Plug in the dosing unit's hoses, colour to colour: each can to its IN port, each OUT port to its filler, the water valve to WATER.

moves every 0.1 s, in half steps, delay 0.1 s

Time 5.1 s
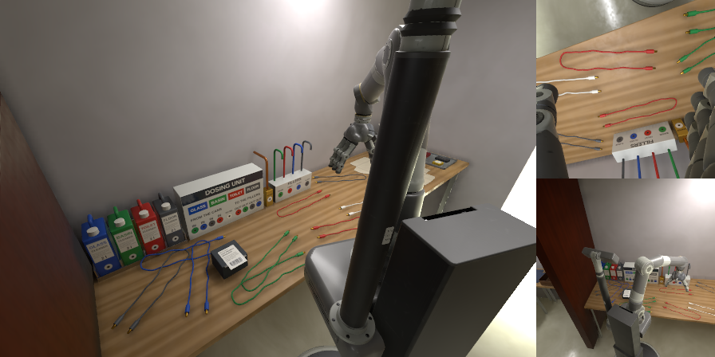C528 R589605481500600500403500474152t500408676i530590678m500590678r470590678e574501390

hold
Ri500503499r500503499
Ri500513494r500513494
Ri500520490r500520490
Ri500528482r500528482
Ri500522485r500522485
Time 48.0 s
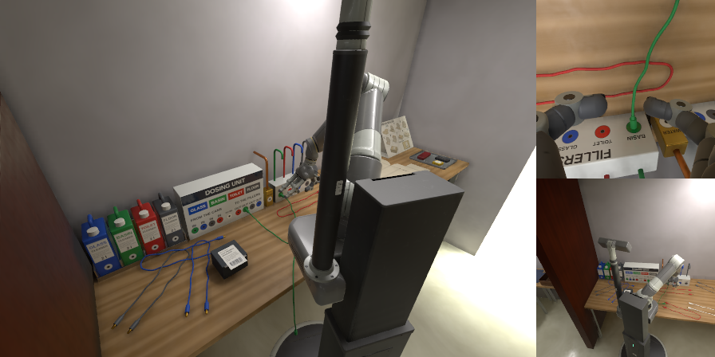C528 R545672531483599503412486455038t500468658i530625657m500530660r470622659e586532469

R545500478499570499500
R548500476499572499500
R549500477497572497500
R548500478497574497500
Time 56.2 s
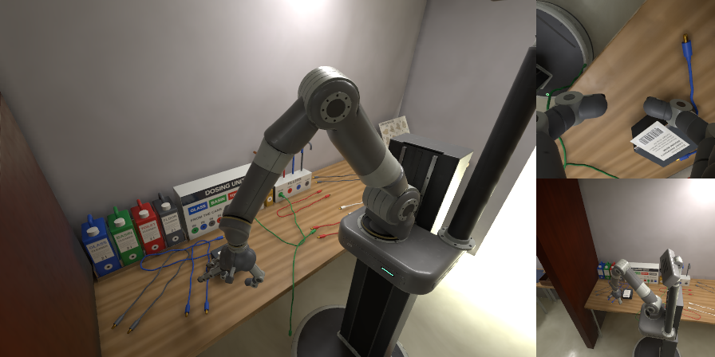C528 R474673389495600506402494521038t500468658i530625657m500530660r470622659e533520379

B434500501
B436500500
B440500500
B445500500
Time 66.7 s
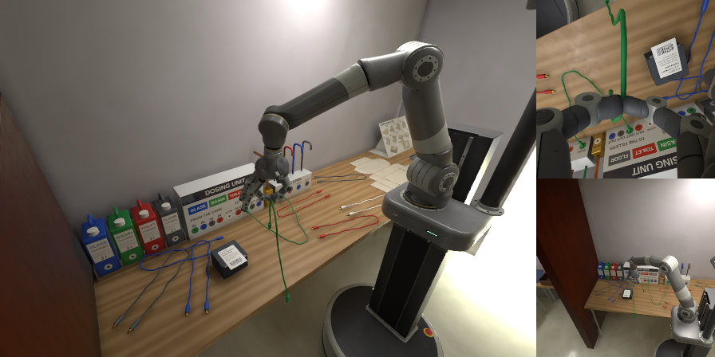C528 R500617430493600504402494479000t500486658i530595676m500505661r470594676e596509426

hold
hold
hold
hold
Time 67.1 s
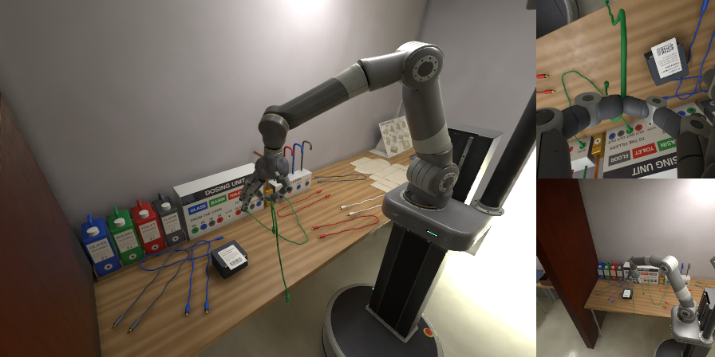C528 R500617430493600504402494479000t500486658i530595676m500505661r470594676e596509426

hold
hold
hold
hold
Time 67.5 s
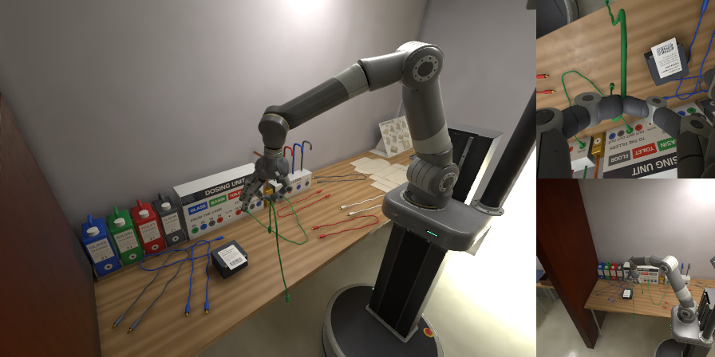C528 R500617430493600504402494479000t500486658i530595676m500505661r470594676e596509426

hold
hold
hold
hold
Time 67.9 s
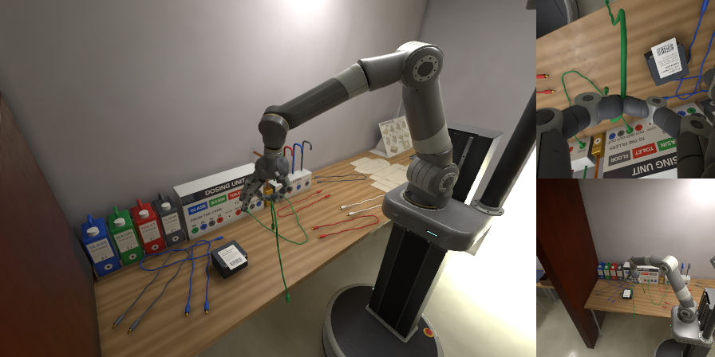C528 R500617430493600504402494479000t500486658i530595676m500505661r470594676e596509426

hold
hold
hold
hold
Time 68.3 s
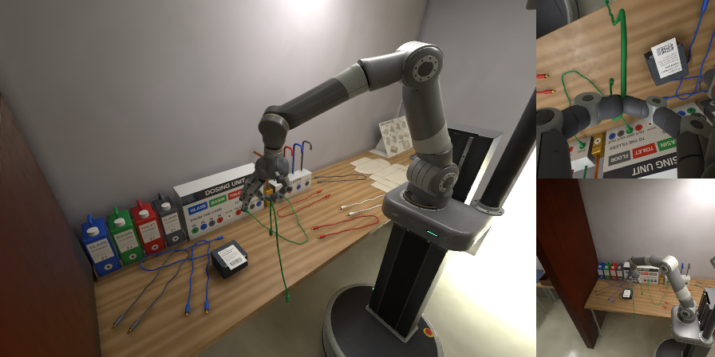C528 R500617430493600504402494479000t500486658i530595676m500505661r470594676e596509426

hold
hold
hold
hold
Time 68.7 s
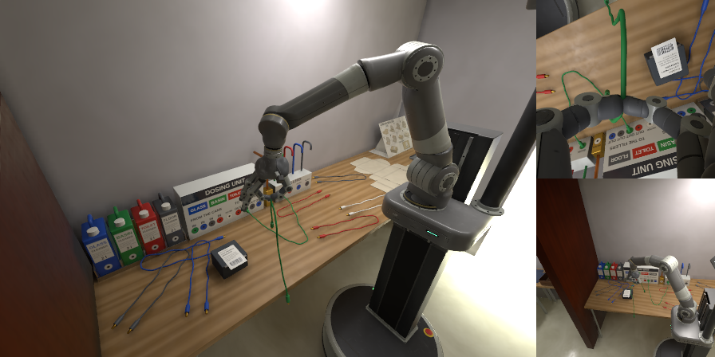C528 R500617430493600504402494479000t500486658i530595676m500505661r470594676e596509426

hold
hold
hold
hold
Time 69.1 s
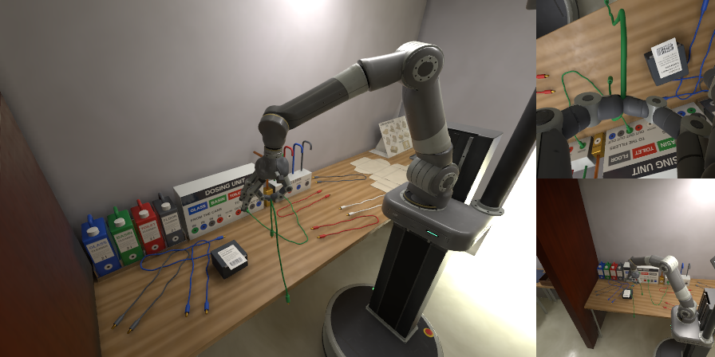C528 R500617430493600504402494479000t500486658i530595676m500505661r470594676e596509426

hold
hold
hold
hold
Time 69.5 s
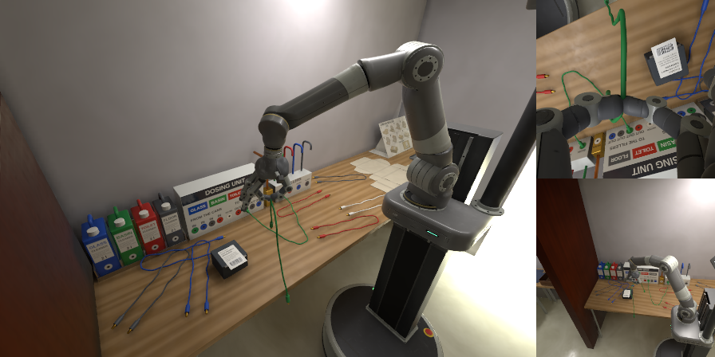C528 R500617430493600504402494479000t500486658i530595676m500505661r470594676e596509426

hold
hold
hold
hold
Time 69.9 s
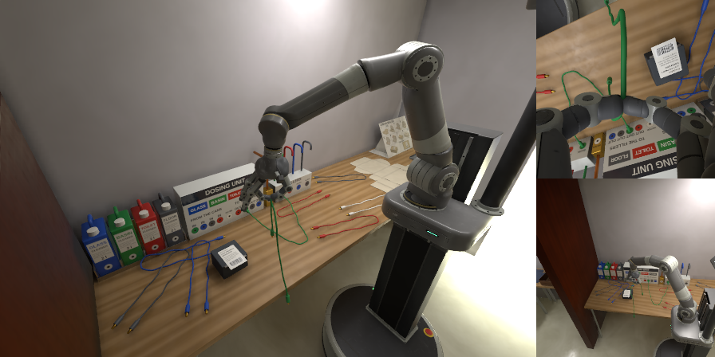C528 R500617430493600504402494479000t500486658i530595676m500505661r470594676e596509426

hold
hold
hold
hold
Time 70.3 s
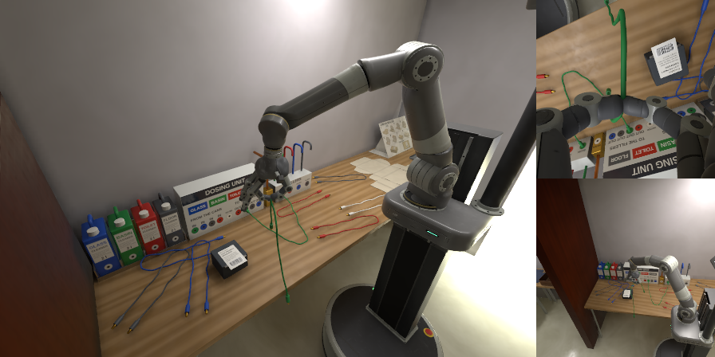C528 R500617430493600504402494479000t500486658i530595676m500505661r470594676e596509426

hold
hold
hold
hold
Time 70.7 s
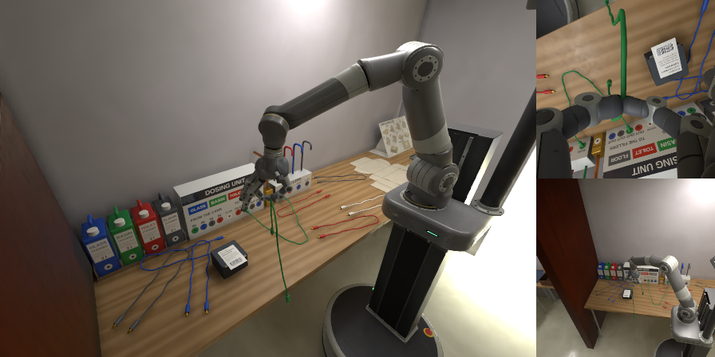C528 R500617430493600504402494479000t500486658i530595676m500505661r470594676e596509426

R496494498500498500500
R490486498500496500500
R483480499500494500500
R477476499500492500500
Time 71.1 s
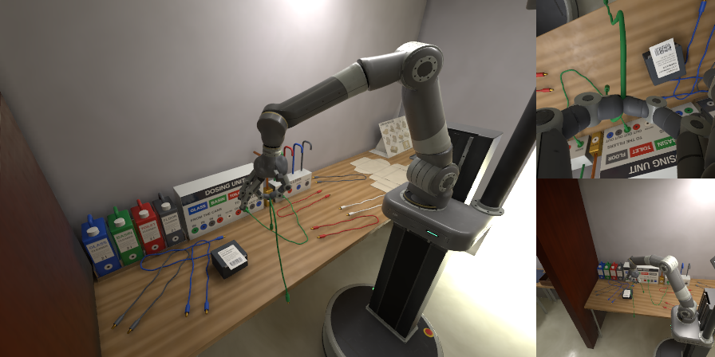C528 R499615430493600504403494478000t500486658i530595676m500505661r470594676e596509426

R472468496500490500500
R468462497500488500500
R471460504500484500500
R478460512500482500500
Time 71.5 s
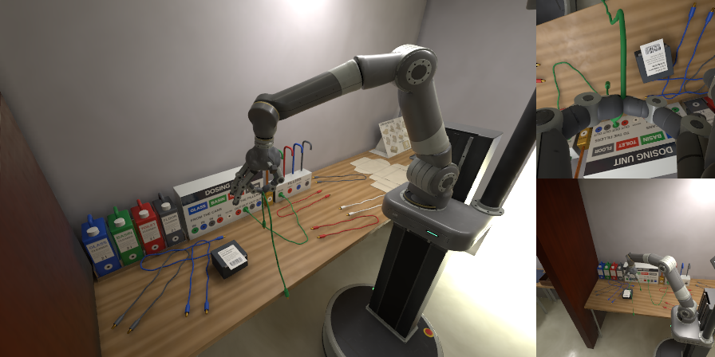C528 R492607430493600503405494469000t500486658i530595676m500505661r470594676e593511426

R486460518501482501500
R493462522501480501500
R500464530500478500500
R508468536500478500500
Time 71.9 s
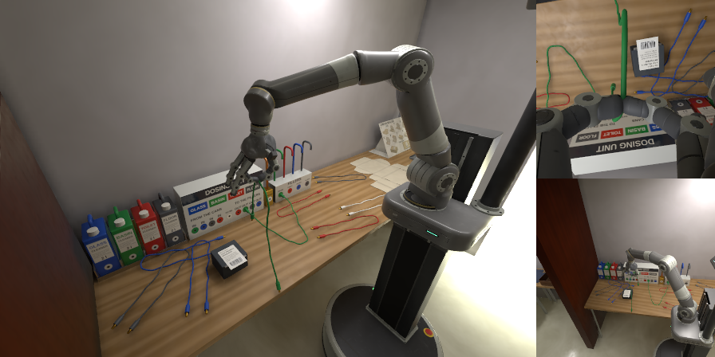C528 R490598434492600502411494455000t500486658i530595676m500505661r470594676e592511428

R520476544500480500500
R534484550500480500500
R547494558500480500500
R558506564501482499500
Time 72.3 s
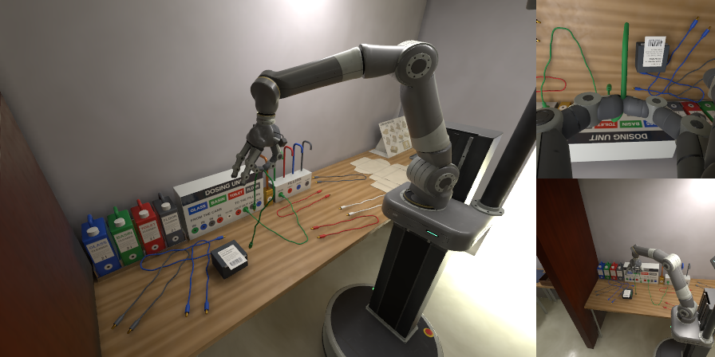C528 R495594444491600501420493441000t500486658i530595676m500505661r470594676e597508433

R569520570501486499500
R575532575500488500500
R578540575500488500500
R577546573501488499500
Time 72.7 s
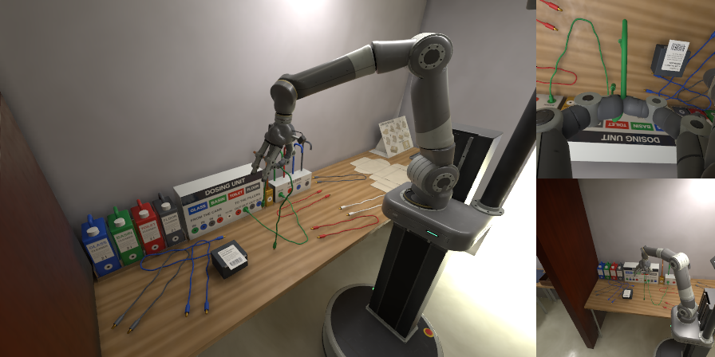C528 R509598458491600500426494433000t500486658i530595676m500505661r470594676e608503438

R573554572501490499500
R570560572500492500500
R567564571500494500500
R564566569501494499500
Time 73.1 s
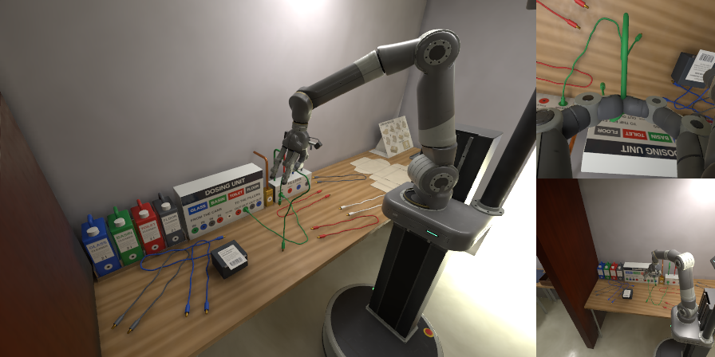C528 R527612477491600499433493426000t500486658i530595676m500505660r470594676e615501441

R558572564501494499500
R552576561500496500500
R547578558500496500500
R545580553500496500500
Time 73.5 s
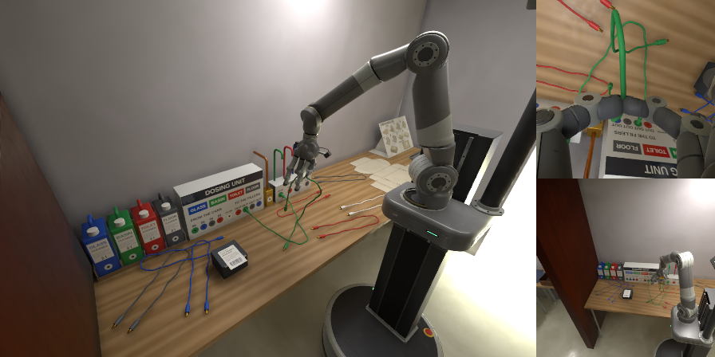C528 R540629491492600498436493424000t500486658i530595676m500505660r470594676e613502445

R541582549
R539582546500498503500
R534582544
R532582541
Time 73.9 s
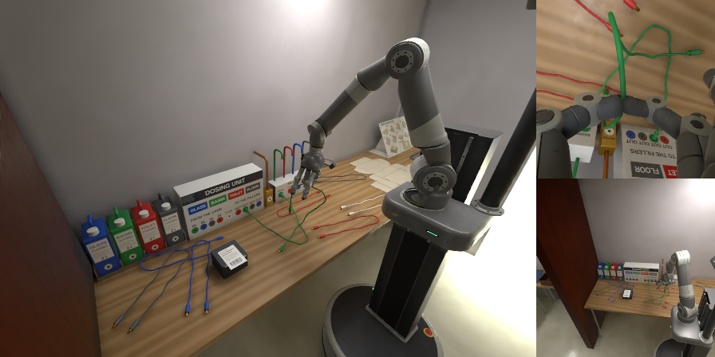C528 R549647502491600497438492422000t500486658i530595676m500505660r470594676e604506453

R526578535499500501500
R524576530
R523574528500498503500
R520572525
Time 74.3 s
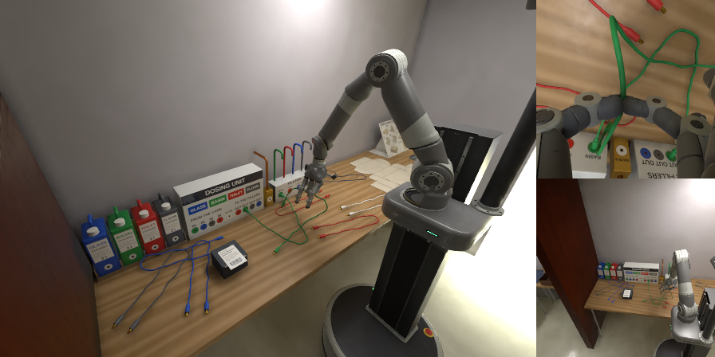C528 R555665510491599496438491422000t500486658i530595676m500505660r470594676e595514466

R519568524500500503500
R517566522
R516562518497500503500
R515560516
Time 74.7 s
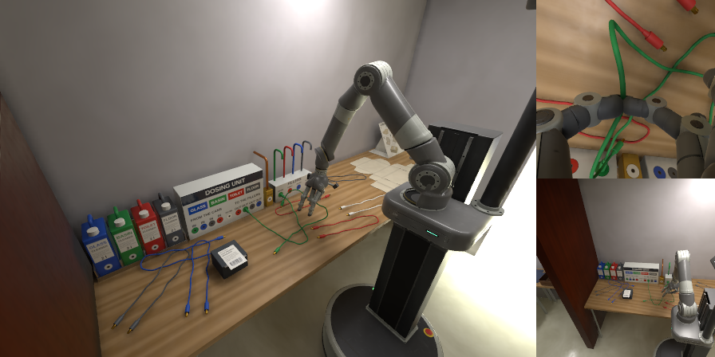C528 R558679514490599495438490422000t500486658i530595676m500505660r470594676e591523479

R512554516
R509548513500502503500
R509542510
R508536509499500501500
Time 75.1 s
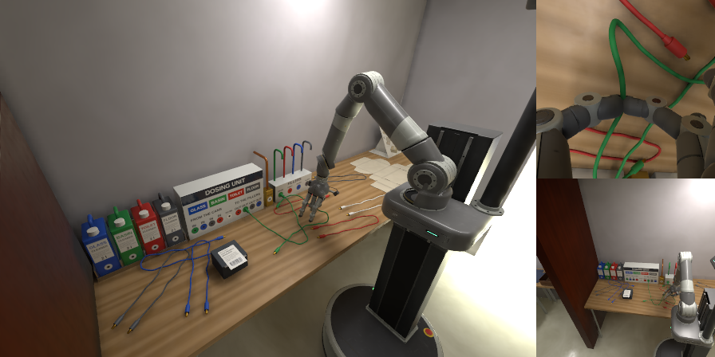C528 R561693518488599493438487422000t500486658i530595676m500505660r470594676e591532491

R505530506
R505526506
R505522506e499518517
R504518504e499516514
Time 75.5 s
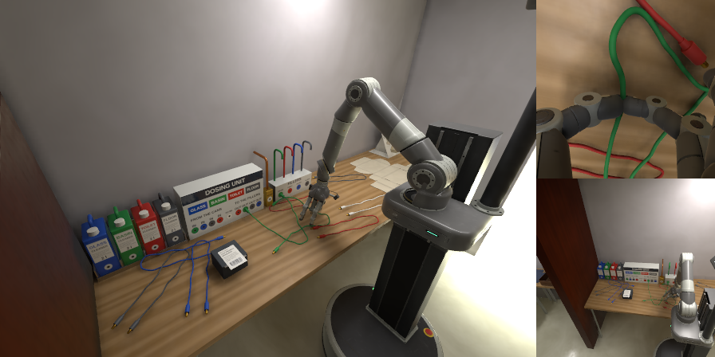C528 R563700519488599493438487422000t500486658i530595676m500505660r470594676e592537498

R503514503e502512511
R501510501e502508509
R500504500499500501500e501504504
Re501500501
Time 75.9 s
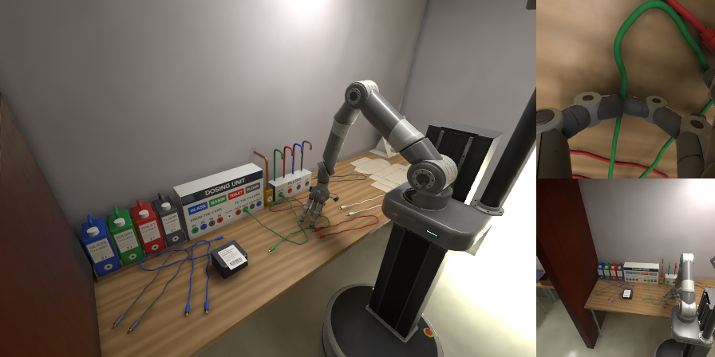C528 R563702520488599493438487422000t500486658i530595676m500505660r470594676e592540500

hold
hold
hold
Rt500517489
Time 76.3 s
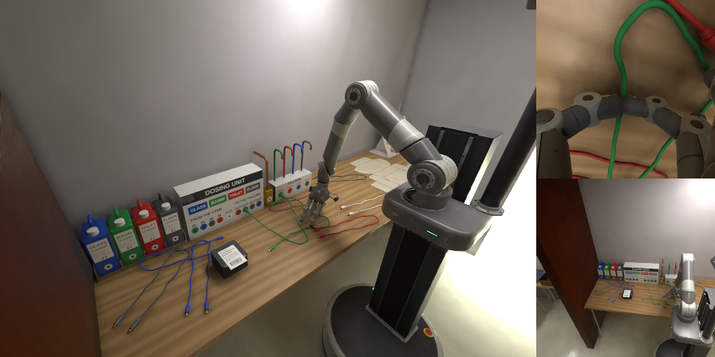C528 R563702520487599492438486422000t500486658i530595676m500505660r470594676e592540500

R500498500t500509493i500508496m500484487r500508496
Rt500494499i500517491m500507496r500519489
Rt500484500i500523487m500523499r500523486
Rt500481501i500517489m500525500r500520487
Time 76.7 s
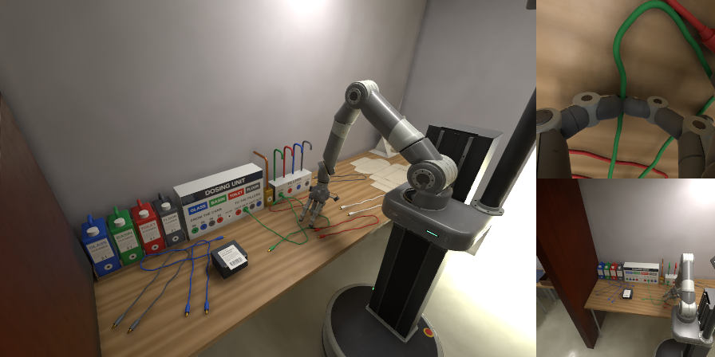C528 R563702520487599492438486422001t500484657i530606671m500508659r470606671e592540500

Rt500484502i500514489m500522502r500513490
Rt500492500i500505495m500509501r500508493
Rt500498500i500505496m500502501
Ri500503497m500499500
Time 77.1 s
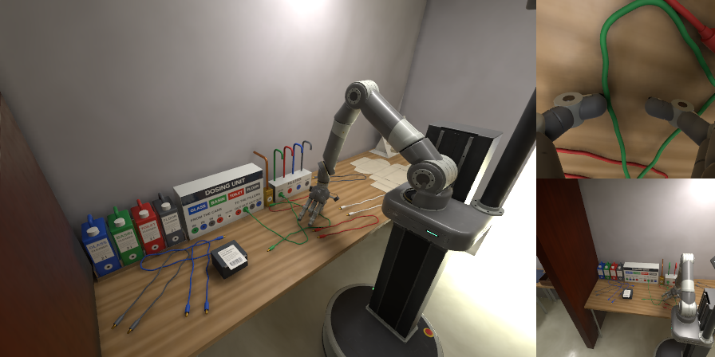C528 R563702520487599492438486423040t500468658i530618663m500531660r470623659e592540500

R501496499i500504497
R501480499i500506495m500499500
R500462500
R501450501500498500500
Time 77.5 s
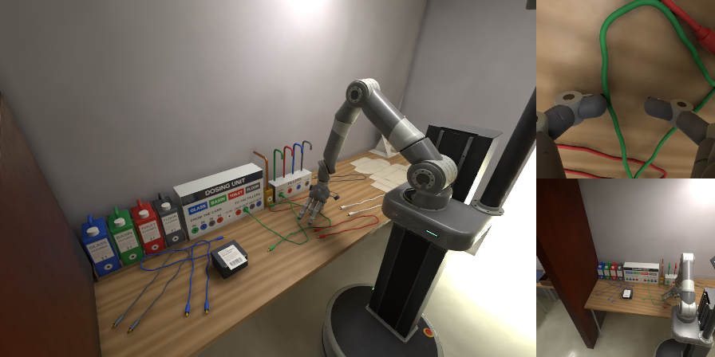C528 R563699520487599492438486422039t500468658i530623658m500530660r470624657e592538499

R504444507503496500500
R510440523504488499500
R518438538504482499500
R520440549507476499500e518468475
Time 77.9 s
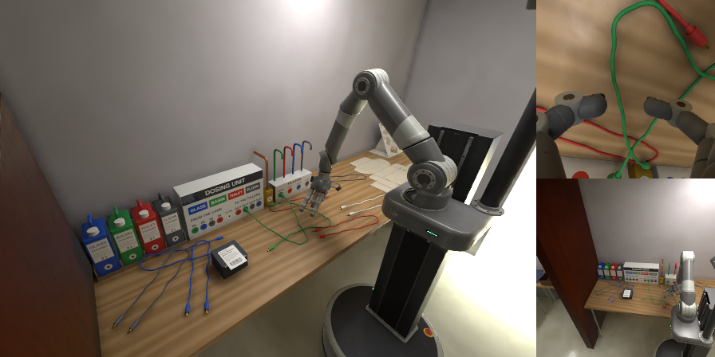C528 R565686524488599494444488418038t500468658i530624658m500530660r470624657e595529492

R521444551507474499500
R518456541506480497500
R514470530504486499500
R506486513
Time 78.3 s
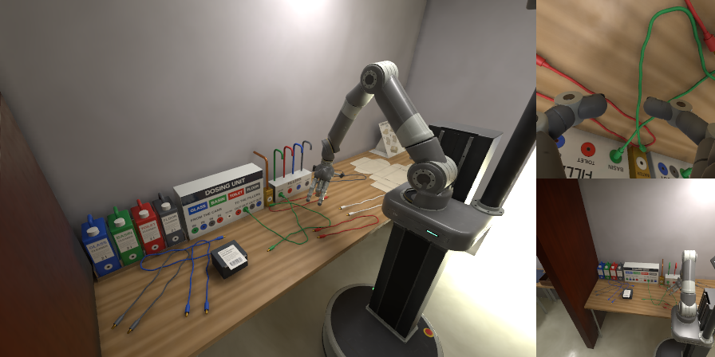C528 R569675534489599497458493409038t500468658i530624658m500530660r470624657e600523488

R501496504
hold
hold
hold
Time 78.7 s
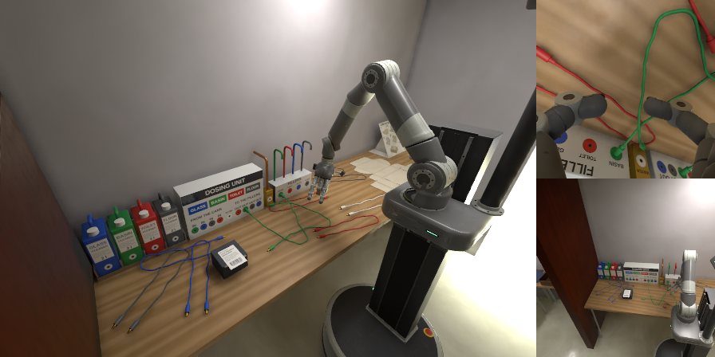C528 R570674535489599497460493409038t500468658i530624658m500530660r470624657e601522488

Rt500493508i500497503m500507507r500496504
Rt500477517i500487510m500526517r500485512
Rt500456520i500474517m500547519r500473518
Rt500449511i500475515m500551510r500471517
Rt500460503i500479511r500479511
